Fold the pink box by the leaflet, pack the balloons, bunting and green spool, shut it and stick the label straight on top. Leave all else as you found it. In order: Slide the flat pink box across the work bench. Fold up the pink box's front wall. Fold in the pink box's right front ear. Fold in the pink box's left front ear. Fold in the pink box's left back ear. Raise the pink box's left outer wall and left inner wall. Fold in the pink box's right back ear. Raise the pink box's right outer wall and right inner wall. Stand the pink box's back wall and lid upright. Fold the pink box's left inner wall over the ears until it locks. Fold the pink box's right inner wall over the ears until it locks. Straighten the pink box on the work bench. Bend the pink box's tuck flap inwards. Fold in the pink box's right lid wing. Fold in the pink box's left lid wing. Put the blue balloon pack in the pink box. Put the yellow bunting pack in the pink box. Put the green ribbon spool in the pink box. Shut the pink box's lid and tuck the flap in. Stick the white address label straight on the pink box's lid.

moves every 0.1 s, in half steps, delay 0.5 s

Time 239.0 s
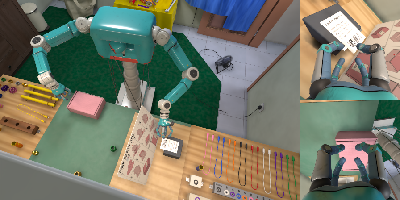C562 R354775403514599496587490548038t500474623i526500623m500526623r474500623e319723473 L529793336503561421474424440045t500529623i529500623m500471623r471500623e574751433

hold
hold
hold
hold
L499498502t500497500i497500500m500503500r503500500
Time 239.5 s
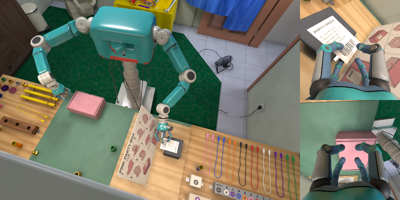C562 R354775403514599496587490548038t500474623i526500623m500526623r474500623e319723473 L527793328504561421474424440045t500529623i529500623m500471623r471500623e568751427

L499494502t500496499i495500499m500505499r505500499
L499492502t500497500i497500500m500503500r503500500
L500494500t500495500i496500500m500505500r504500500
L502494501499498502500i497500501r504500501e498506503
L501494503t500495500i496500500m500505500
L498496503t500495500i496500500m500505500r505500500
L500494500t500495500i495500500m500505500r506500500
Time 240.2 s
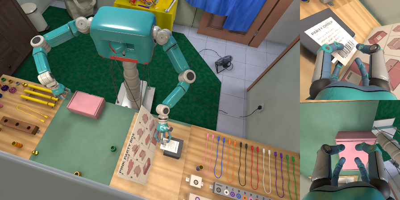C562 R354775403514599496587490548038t500474623i526500623m500526623r474500623e319723473 L526793327504561421474424440042t500527623i527500623m500473623r473500623e568750427

L500494500500498500500i495500500m500504500
L502494501499496502500t500495500i495500500m500505500r505500500
L502496501498488506500i495500500m500504500r504500500
L504500501498480511500t500496499i494500498m500506498r507500498
L507502500497476512500t500491496i487500494m500513494r514500493
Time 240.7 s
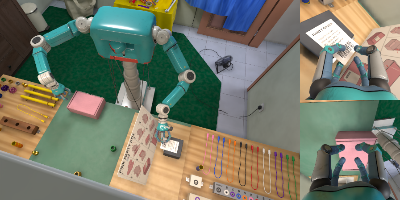C562 R354775404514599496587490548038t500474623i526500623m500526623r474500623e319722473 L526791328504561421475424440029t500521623i522500623m500478623r478500623e567751427

L507504500497474512500t500500501i499500500m500501500r501500500
L507504500498474513500t500502501
L508504498498474513500r493500503
L509504497498474513500r493500503
L509506497500476512500
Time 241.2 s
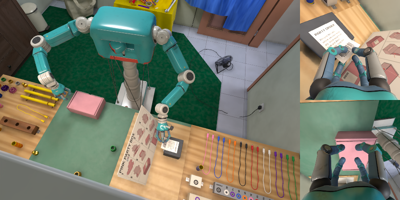C562 R354775404514599496587490548038t500474623i526500623m500526623r474500623e319722473 L527789327508561421484422439017t500515623i516500623m500485623r485500623e566752427

L505504496498486506500r497500501
Lr501500500
Lr501500500
L502500501500500500500
Lt500496500i497500500m500504500r504500500
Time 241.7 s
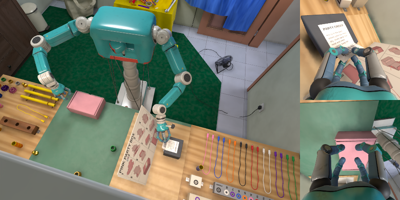C562 R354775404514599496587490548038t500474623i526500623m500526623r474500623e319722473 L529789327519561423508421440015t500515623i514500623m500486623r487500622e561755426

Lt500495500i496500500r505500500
Li496500500m500505500r505500500
Lt500495500i495500500m500505500r506500500
Lt500495500i495500500m500505500r506500500
Lt500495500i495500500m500505500r506500500
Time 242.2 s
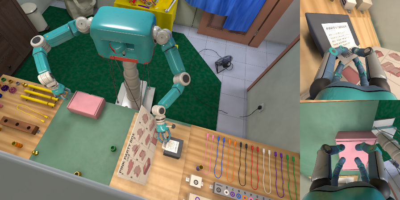C562 R354775403514599496587490548038t500474623i526500623m500526623r474500623e319722473 L529790326522561424515421441015t500515623i514500623m500486623r485500623e559756426

L501502503t500500499i495500500m500502500r503500499
Lt500497498i495500497m500505497r506500496
Lt500490494i486500491m500514491r516500490
Lt500484490i479500484m500522484r523500484
Lt500483489i477500483m500524482r525500482
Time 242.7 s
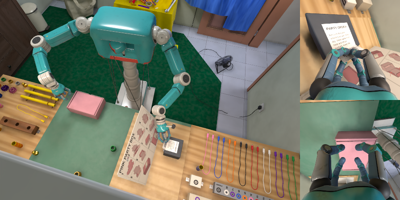C562 R354775403514599496587490548038t500474623i526500623m500526623r474500623e319722473 L529790326522561424515421441004t500508623i509500623m500491623r491500624e560756426

Lt500486491i480500486m500520486r522500485
Lt500488493i483500489m500517489r519500488
Lt500487492i481500487m500520487r521500486
Lt500486491m500520486r522500485
Li480500486
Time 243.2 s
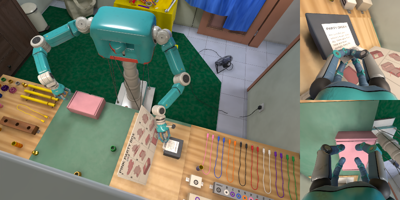C562 R354775403514599496587490548038t500474623i526500623m500526623r474500623e319722473 L530790326522561424514420441000t500507623i507500623m500494623r493500623e560756426

Lm500521486
Lt500485491i479500485m500521485r523500484
Lt500484490i478500484m500523484r524500483
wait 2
L502490501r524500482
L504478501
L509470501
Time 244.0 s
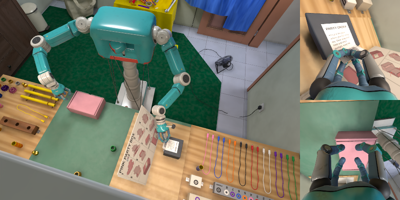C562 R354775403514599496587490548038t500474623i526500623m500526623r474500623e319722473 L529790326522561424514421441000t500506623i506500622m500494622r494500623e560756426

L511470498
L513468499
L513462499
L514458500499500497500
L514456500497500493500
L509448504495500485500
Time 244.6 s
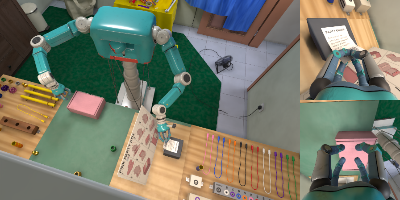C562 R354775403514599496587490548038t500474623i526500623m500526623r474500623e319722473 L530786326522561424515420441000t500506623i506500622m500494623r494500623e561754426

L506438509494500477500
L505434515491500473500
L506438513491500473500e504484493
L503462509495498482500e501492496
hold
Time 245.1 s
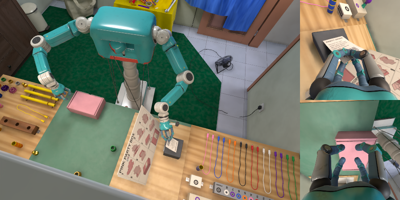C562 R354775403514599496587490548038t500474623i526500623m500526623r474500623e319722473 L534775326524560423513420442000t500506623i506500622m500494623r494500623e564750424

hold
hold
L471474519492516502500
L440446537483532503500
L427436545481536504500
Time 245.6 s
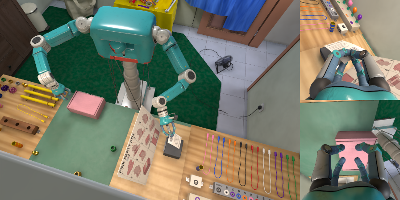C562 R354775404514599496587490548038t500474623i526500623m500526623r474500623e319723473 L536760328536549420495416446000t500506623i506500622m500494623r494500623e566745422

L427438545481536504500
L427440543482534502500
L425440544482532502500
L423442545483532501500
L423446545483532501500e494496494
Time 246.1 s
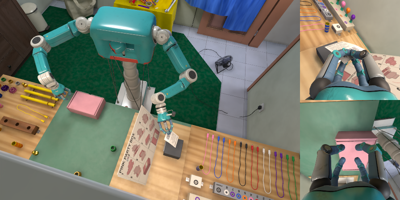C562 R354775403514599496587490548038t500474623i526500623m500526623r474500623e319723473 L529754331526544414490413453000t500506623i506500622m500494623r494500623e569744424

L421450544483532501500e491498492
L420452546484532502500e484498487
L416456548486532500500
L413462548487532498500
L411470549488532500500
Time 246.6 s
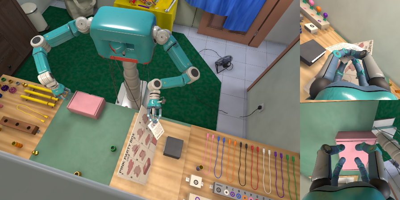C562 R354775404514599496587490548038t500474623i526500623m500526623r474500623e319723473 L507737342496529404480406473000t500506623i506500622m500494623r494500623e572741425

L411478549491530499500t500485490r525500481
L411484549493530500500
L408492550494532498500e455506480
L408504550495530497500
L408512550498528496500
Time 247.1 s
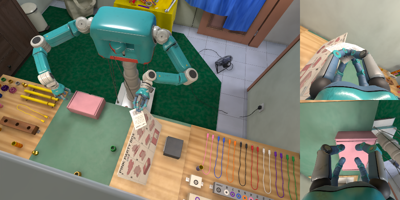C562 R354775404514599496587490548038t500474623i526500623m500526623r474500623e319723473 L484724354468515407475403493000t500506623i506500622m500494623r494500623e567740421

L409522551499528494500
L411530549500526493500
L413538546502524494500e444514490
L415546545504524493500e444518494
L417550546505522492500e443514496
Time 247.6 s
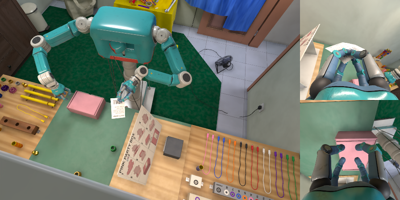C562 R354775403514599496587490548038t500474623i526500623m500526623r474500623e319722473 L458720367443510419474404507000t500506623i506500622m500494623r494500623e556741415

L419554543504520491500e443510496
L422560542504518491500e442512500
L423562541505516489500e440512504
L423564541505516489500
L426568540505514489500
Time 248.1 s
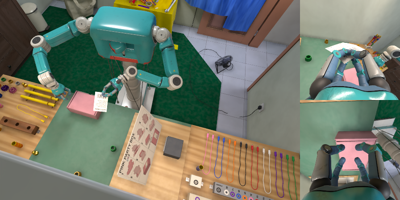C562 R354775404514599496587490548038t500474623i526500623m500526623r474500623e319723473 L433729380426515435470405512000t500506623i506500622m500494623r494500623e541744411

L426570540503512488500
L427570538503510488500
L430570538502510489500e434516521
L432572539500508488500e433516525
L432574539502506487500e430512530
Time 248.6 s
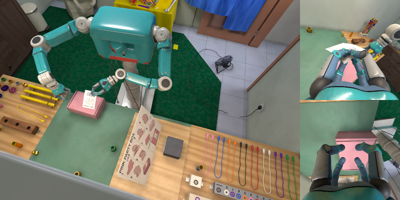C562 R354775403514599496587490548038t500474623i526500623m500526623r474500623e319722473 L411745391418525449463408513000t500506623i506500622m500494623r494500623e525747411

L434570535500506488500e431508532
L459544523500504493500e458504520
hold
L502502501t500486491r525501481
hold
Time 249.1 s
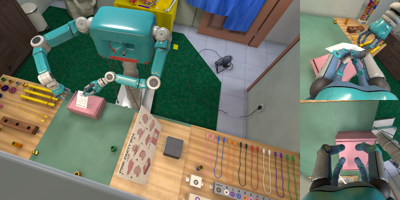C562 R354775404514599496587490548038t500474623i526500623m500526623r474500623e319723473 L391764401417535457455412515000t500506623i506500622m500494623r494500623e507751416

L501504503
L499514502
L496524502
L498526503
R506504499501500503500 L500522507501500498500
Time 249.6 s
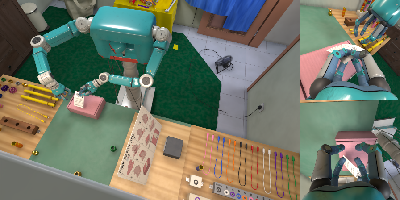C562 R354775403514599496587490548038t500474623i526500623m500526623r474500623e319723473 L382774406418540460450415516000t500506623i506500622m500494623r494500623e498752420

R528512487501500506500 L504520512504500498500
R554522473503500509500 L505520515
R565526466505500511500 L506522516506500499500
R567526467502500511500 L505524515506500499500r526501480
R563526470502500511500 L503524514507500497500
